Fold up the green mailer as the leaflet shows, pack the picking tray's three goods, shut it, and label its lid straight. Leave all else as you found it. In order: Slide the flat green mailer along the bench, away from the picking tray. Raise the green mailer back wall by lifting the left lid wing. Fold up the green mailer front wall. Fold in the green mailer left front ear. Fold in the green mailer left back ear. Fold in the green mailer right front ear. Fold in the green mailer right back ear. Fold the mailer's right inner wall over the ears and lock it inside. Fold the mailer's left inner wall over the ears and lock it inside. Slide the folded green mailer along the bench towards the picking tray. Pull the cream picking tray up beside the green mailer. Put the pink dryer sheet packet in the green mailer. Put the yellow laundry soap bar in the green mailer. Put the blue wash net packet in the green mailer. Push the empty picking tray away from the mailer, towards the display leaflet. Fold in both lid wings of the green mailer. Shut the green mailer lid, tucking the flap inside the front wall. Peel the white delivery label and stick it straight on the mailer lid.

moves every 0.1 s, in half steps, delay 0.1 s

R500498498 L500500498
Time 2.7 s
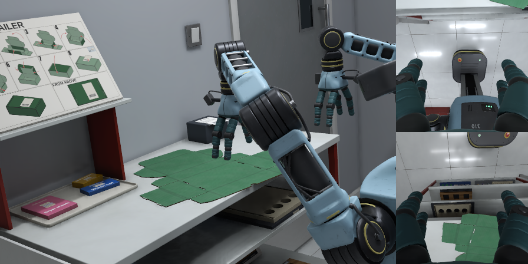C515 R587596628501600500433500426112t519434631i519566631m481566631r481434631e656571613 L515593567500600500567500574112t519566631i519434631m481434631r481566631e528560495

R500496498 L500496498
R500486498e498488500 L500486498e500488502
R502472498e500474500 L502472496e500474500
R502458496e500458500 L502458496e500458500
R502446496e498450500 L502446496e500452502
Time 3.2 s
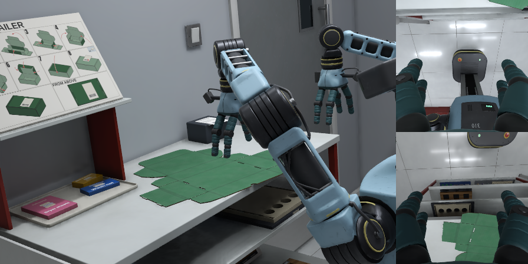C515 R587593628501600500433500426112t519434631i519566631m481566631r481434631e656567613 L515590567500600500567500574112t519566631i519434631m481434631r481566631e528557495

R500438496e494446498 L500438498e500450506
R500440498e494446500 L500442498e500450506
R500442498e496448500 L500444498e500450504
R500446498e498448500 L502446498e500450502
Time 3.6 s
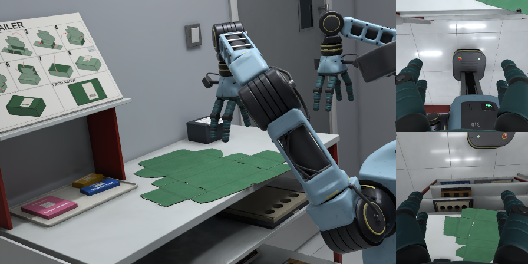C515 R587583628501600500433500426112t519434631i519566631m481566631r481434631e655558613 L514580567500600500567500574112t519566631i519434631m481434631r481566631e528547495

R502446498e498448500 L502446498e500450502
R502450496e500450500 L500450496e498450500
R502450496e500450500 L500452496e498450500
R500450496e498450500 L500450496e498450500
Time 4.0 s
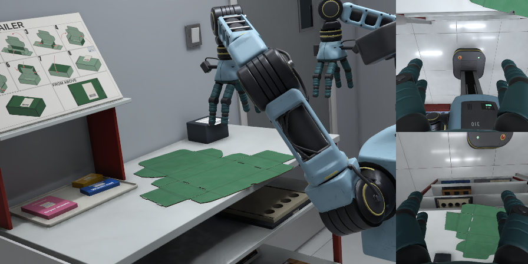C515 R587574628501600500433500426112t519434631i519566631m481566631r481434631e655551613 L515571567500600500567500574112t519566631i519434631m481434631r481566631e528541495

R500450498e498450500 L500450498e500450502
R500448498e498448500 L500448498e500450502
R500448498e498448500 L502450498e500450502
R500448498e498448500 L502448496e498450502
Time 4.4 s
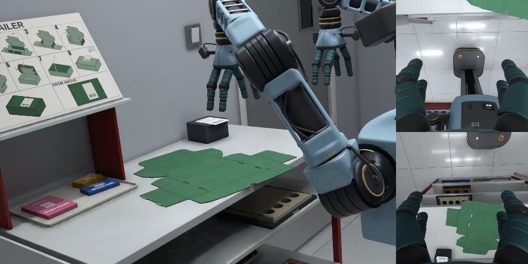C515 R587565628501600500433500426112t519434631i519566631m481566631r481434631e655540613 L514561567500600500567500574112t519566631i519434631m481434631r481566631e528529495

R500448496e498450500 L502448496e498450502
R502452496e500452502 L500454496e498450500
R502462496e504456504 L500464498e496452498
R502478498e502470504 L500478498e496468498
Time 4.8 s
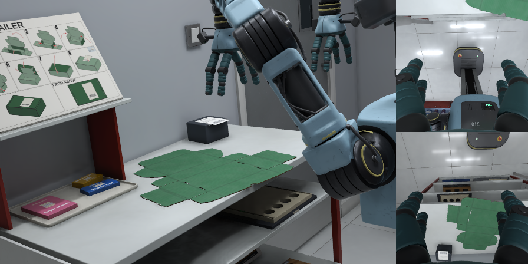C515 R587556628501600500433500426112t519434631i519566631m481566631r481434631e656531613 L515553567500600500567500574112t519566631i519434631m481434631r481566631e528521495

hold
hold
hold
B501499500
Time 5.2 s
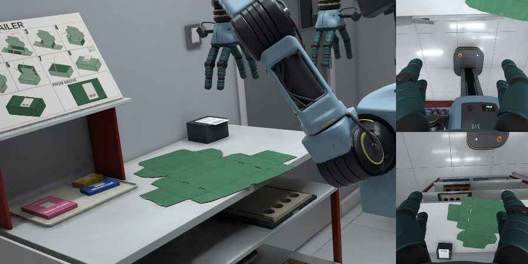C515 R587554628501600500433500426112t519434631i519566631m481566631r481434631e656529613 L514551567500600500567500574112t519566631i519434631m481434631r481566631e527519495

B507495500
B516487501
B527479502
B537471503
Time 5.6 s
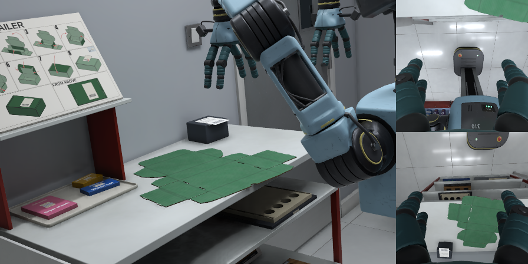C515 R587554630501600500433501426112t519434631i519566631m481566631r481434631e655529617 L514551569500600501567499574112t519566631i519434631m481434631r481566631e527519499

B545466504
B549462504
B550462504
B548463504
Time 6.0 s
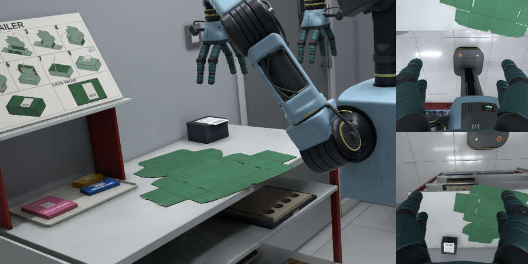C515 R580554657501600500434500425112t519434631i519566631m481566631r481434631e648529646 L508551595500600500566500575112t519566631i519434631m481434631r481566631e522519526

B544466503
B537471502
B528478502
L501498490 B517487502
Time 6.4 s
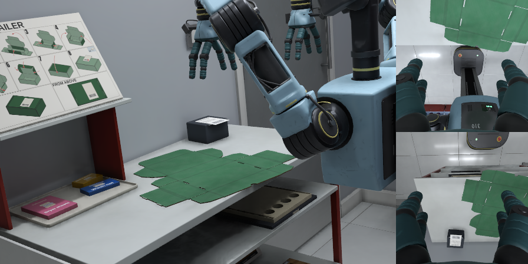C515 R575555679501600500435500424112t519434631i519566631m481566631r481434631e644529666 L504551616500600500565500576112t519566631i519434631m481434631r481566631e518518544

hold
hold
hold
hold
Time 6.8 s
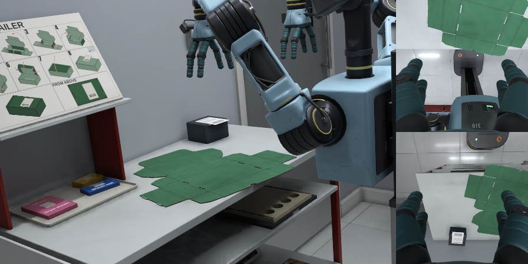C515 R574554680501600500435501424112t519434631i519566631m481566631r481434631e643529668 L503551618500600500565500576112t519566631i519434631m481434631r481566631e518518546

hold
hold
hold
hold
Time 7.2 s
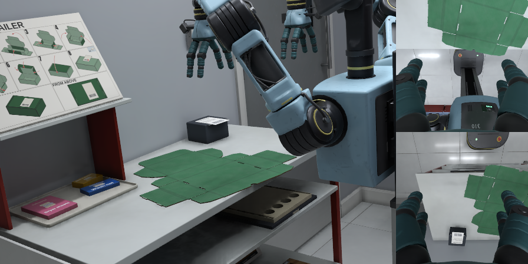C515 R574554682501600500435500424112t519434631i519566631m481566631r481434631e643529668 L503551619500600500565500576112t519566631i519434631m481434631r481566631e517519547

hold
hold
hold
Rt500508500i500492500m500492500r500508500 L468534510504504504500t500492500i500508500m500508500r500492500e468518500
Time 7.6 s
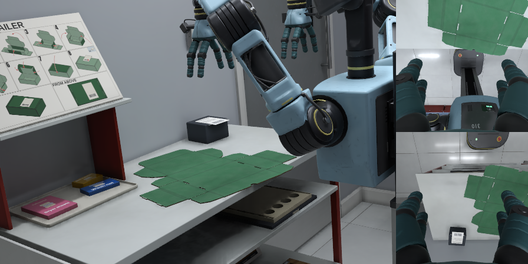C515 R574554681501600500435500424112t519434631i519566631m481566631r481434631e643529668 L503551618500600500565500576112t519566631i519434631m481434631r481566631e518519546

Rt500512500i500488500m500488500r500512500 L437568517508506508500t500488500i500512500m500512500r500488500
Rt500511500i500489500m500489500r500511500 L411596525510508509500t500488500i500512500m500512500r500488500
Rt500511499i500490499m500490499r500511499 L403602527510510509500t500489500i500511500m500511500r500489500e438548503
Rt500511500i500489500m500489500r500511500 L403602529510510509500t500489500i500511500m500511500r500489500
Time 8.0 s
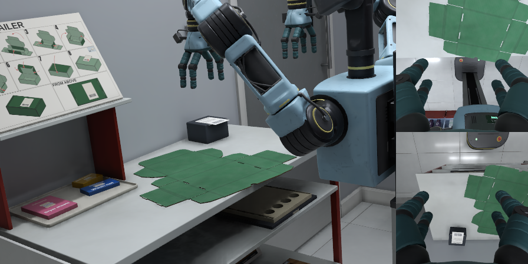C515 R574554681501600500435500424094t519445631i519556632m481556632r481444632e643529668 L494560621497600503567500574095t519555631i519444631m481444631r481556631e511522546

Rt500511500i500489500m500489500r500511500 L405600529513510511500t500489500i500511500m500511500r500489500
Rt500512500i500488500m500488500r500512500 L405600529513510511500t500489500i500511500m500511500r500489500e448556509
Rt500512500i500489500m500489500r500511500 L405600527513510511500t500489500i500511500m500511500r500489500e448562511
Rt500512500i500489500m500489500r500511500 L405602527513508511500t500489500i500511500m500511500r500489500
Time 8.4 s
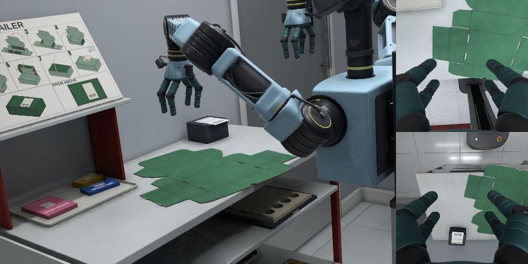C515 R574554681501600500435500424069t519458631i519544631m481544631r481457631e643529668 L477578627492599510572499570070t519542631i519456631m481456631r481544631e501531548

Rt500512500i500488500m500488500r500512500 L405602527513508513500t500488500i500511500m500511500r500489500
Rt500512500i500488500m500488500r500512500 L405602529513508513500t500488500i500512500m500512500r500488500
Rt500511500i500488500m500488500r500512500 L405602529513510513500t500488500i500512500m500512500r500488500
Rt500506500i500489500m500489500r500507500 L405602529513510511500t500494500i500511500m500511500r500488500
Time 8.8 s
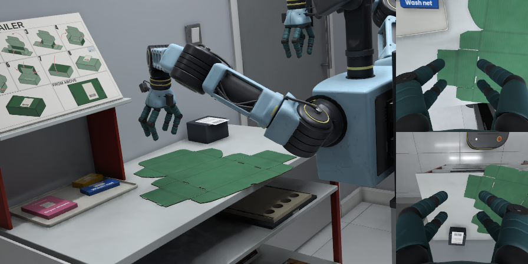C515 R574554681501600500435500424041t519473631i519530631m481530631r481470632e643529668 L460596632487598516575499566043t519527632i519469632m481469632r481531632e494542551

Rt500503500i500494500m500494500r500506500 L411596527513510511500t500496499i500506499m500506499r500494499
Rt500503499i500497499m500497499r500504499 L437566517t500497499i500503499m500503499r500497499
Rt500506498i500492497m500492497r500510497 L468532508t500493498i500508497m500508497r500492497
Rt500501500i500498500m500498500r500502500 Lt500499499i500503499m500503499r500496499
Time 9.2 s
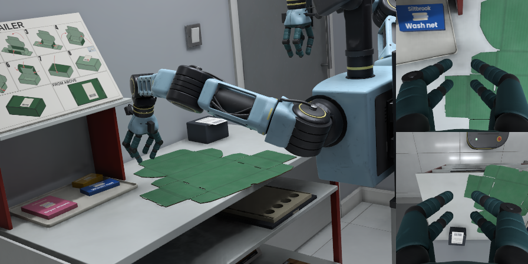C515 R574554681501600500435500424024t519481631i519521631m481521631r481479631e643529668 L444614637483596523579499561025t519519631i519479631m481479631r481521631e490555557

Rt500498501 Lt500497499i500508498m500508498r500492498
Rt500497501i500502501m500502501 L502498498502500502500t500503501i500498501m500498501r500502501
hold
hold
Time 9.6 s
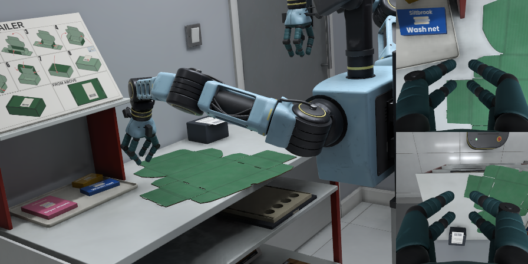C515 R574554681501600500435500424022t519481631i519519631m481519631r481481631e643529668 L444614638481595524579500561018t519518630i519483630m481483630r481516630e490555557

Li500498501m500498501
hold
R504498496
L504496496
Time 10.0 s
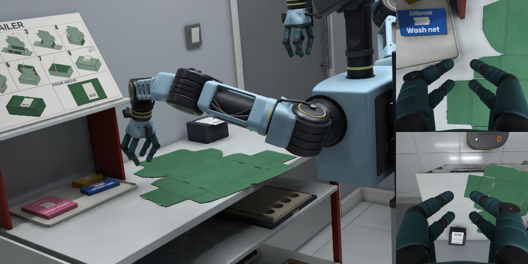C515 R574554681501600500435500424023t519481631i519519631m481519631r481480631e643529668 L443614638481595524579500561023t519519631i519480631m481480631r481519631e490555557

hold
R502498496
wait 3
R500500498
R496504504504504502500
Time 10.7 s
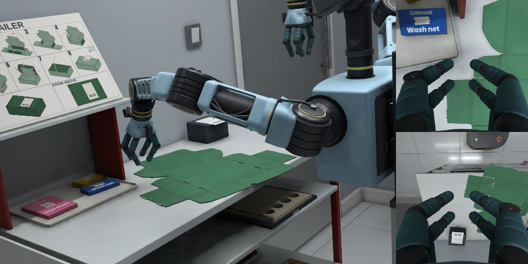C515 R574554681501600500435500424023t519481631i519519631m481519631r481480631e643529668 L444614637481595524579500561023t519519631i519480631m481480631r481519631e490554556

R487510515510510503500
R477516529516518507500
R466522544525524511500e487506511
R455528558533530514500e485508513
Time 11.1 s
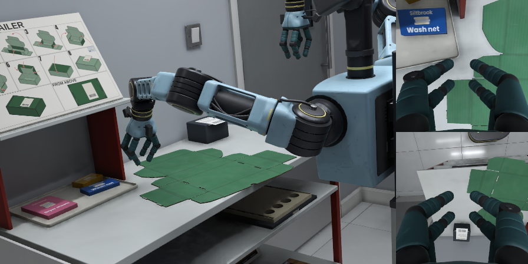C515 R571556684498600506430503429023t519481631i519519631m481519631r481480631e643529668 L444614637481595524579500561023t519519631i519480631m481480631r481519631e490554556

R444532573539534522500e481510517
R432530586546538530500e479512517
R421526592552536537500e479514519
R409520595558532545500e475516521
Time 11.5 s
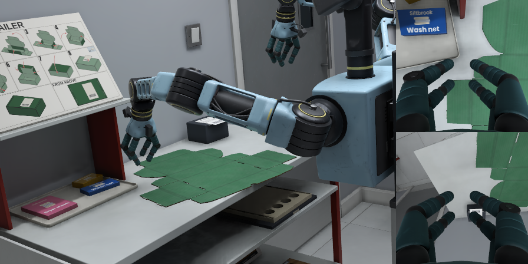C515 R559562701488593535414508449023t519480631i519519631m481519631r481480631e639532672 L444614637481595524579500561023t519519631i519480631m481480631r481519631e490554556

R394510589561524555500e475520523
R382502576559512565500e475524525
R371496555556498573500e475528525
R363496525550482576500
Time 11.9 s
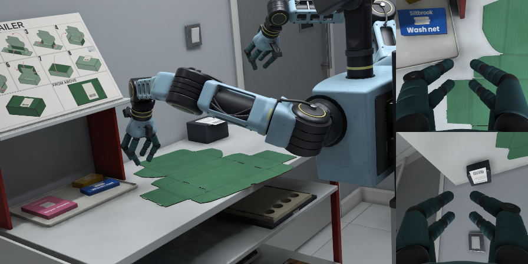C515 R538563716465567565409492459023t519480631i519519631m481519631r481480631e634535676 L444614637481595524579500561023t519519631i519480631m481480631r481519631e490554556

R361510487540466576500
R363530447524448573500e482542531
R375552408500434572500e488546531
R400562381471426568500e495548528
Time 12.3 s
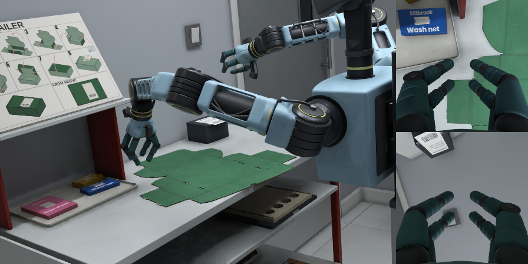C515 R512566710427532560432464436023t519480631i519519631m481519631r481480631e630541680 L444614637481595524579500561023t519519631i519480631m481480631r481519631e490554556

R431564369443426559500e505550528
R464562374422430542500e513550525
R492568382411434523500e515550523
R516580387408438499500
